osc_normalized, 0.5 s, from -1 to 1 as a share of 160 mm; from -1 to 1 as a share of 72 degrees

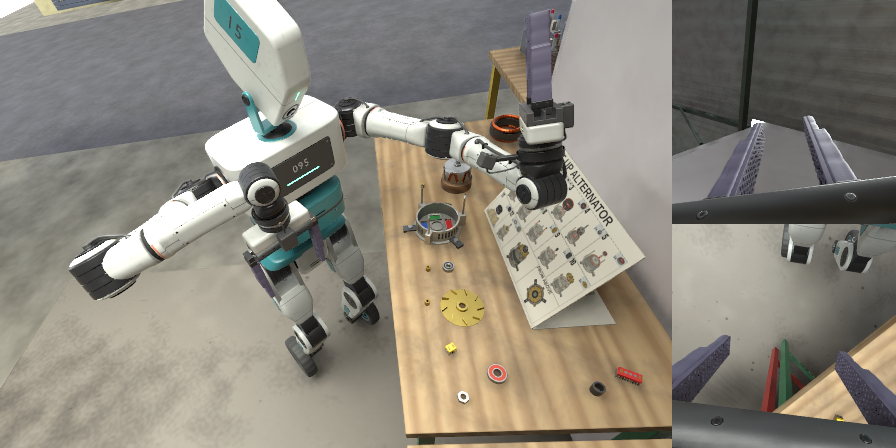R 332 -168 253, 0 0 -100, 0 100 0, 128. L 539 253 666, -37 21 90, 51 -77 39, 48. Base. Camera 837 -313 887, -62 34 -71, 61 78 -16

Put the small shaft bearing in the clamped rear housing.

[0.000, 0.000, 0.000, 0.000, 0.000, 0.000, -1.00, 0.173, -0.201, -0.151, 0.290, 0.055, 0.161, 0.25, 0.000, 0.000, 0.000]
